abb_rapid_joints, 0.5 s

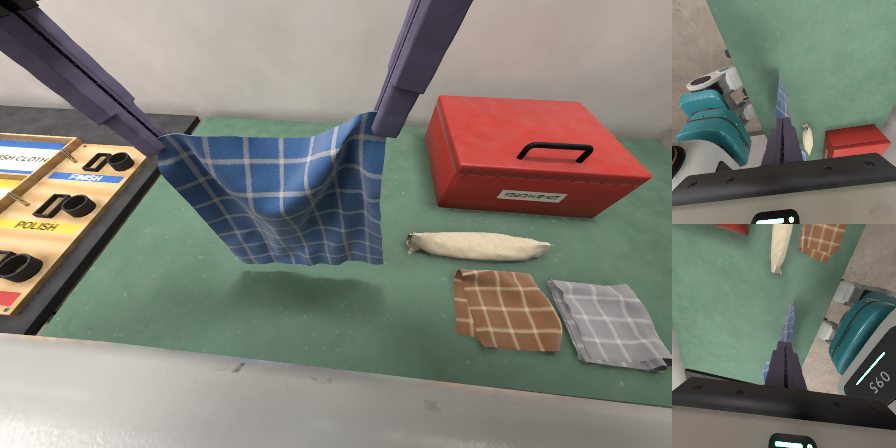R joints 138 25 -97 97 138 -86 -24, 347 -19 1152, 1 22 -97, -99 -11 -3, 2. L joints 92 63 -48 111 126 -109 -27, 340 226 1117, -1 -42 -91, 100 -2 0, 2. Torso joints 310. Base. Head 6 54. Camera 142 7 1268, 58 6 -81, 10 -99 0
T_ROB_R: MoveAbsJ [138.3,25.0,-97.3,97.4,138.4,-85.6,-23.9], vmax, fine, tool0;
T_ROB_R: g_MoveTo 1.9;
T_ROB_L: MoveAbsJ [92.2,63.0,-47.7,111.4,125.6,-108.9,-27.4], vmax, fine, tool0;
T_ROB_L: g_MoveTo 1.8;
Set_torso [309.5];
Set_base [0.0,0.0,0.0];
Set_head [5.8,54.4];

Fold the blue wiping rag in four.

T_ROB_R: MoveAbsJ [139.5,25.4,-99.0,102.6,139.1,-82.0,-15.2], vmax, fine, tool0;
T_ROB_R: g_MoveTo 0.0;
T_ROB_L: MoveAbsJ [109.4,61.0,-62.5,109.2,126.2,-115.4,-26.9], vmax, fine, tool0;
T_ROB_L: g_MoveTo 0.3;
